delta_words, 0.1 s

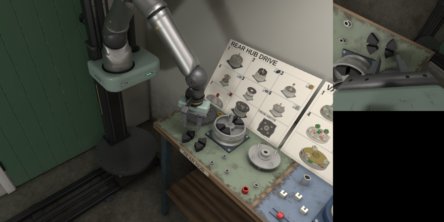R 108 694 722, 0 100 0, -93 1 38, 43. Base. Camera 1559, 1 65 76, 100 -1 0

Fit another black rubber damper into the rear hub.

R left 2 down 14 tipaway 0
